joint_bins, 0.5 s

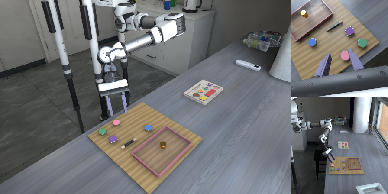R joints 15 100 97 111 118 77 -87, 491 -524 849, 41 -39 -82, -71 -71 -1, 46. Torso joints 554. Base. Camera 838 -1024 1362, -34 73 -59, 91 42 0

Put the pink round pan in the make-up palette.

135 124 132 124 132 127 126 107 128 128 128 128
